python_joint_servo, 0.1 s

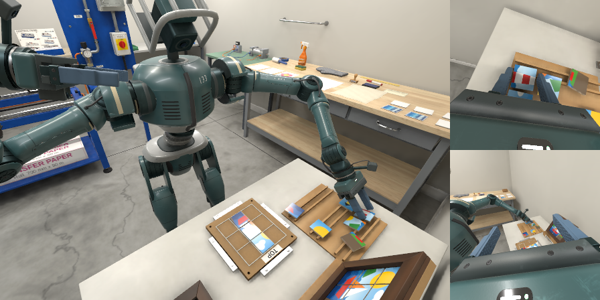R joints 52 69 0 114 -45 69 -33, 357 -227 488, 31 94 -16, 94 -27 23, 110. L joints 86 56 -113 86 -142 34 76, 630 376 32, 73 9 -68, 15 -99 3, 51. Torso joints 396. Base. Camera 786 -275 603, -69 44 -57, 54 84 1
right.servo_j([0.899, 1.205, 0.005, 1.992, -0.779, 1.202, -0.572])
right.gripper.move(0.110)
left.servo_j([1.492, 0.976, -1.968, 1.493, -2.486, 0.600, 1.328])
left.gripper.move(0.051)
torso.move(0.396)
base.move(0.000, 0.000, 0.000)

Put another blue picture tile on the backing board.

right.servo_j([0.904, 1.204, -0.001, 1.991, -0.781, 1.202, -0.571])
left.servo_j([1.493, 0.965, -1.973, 1.480, -2.473, 0.604, 1.315])
left.gripper.move(0.045)
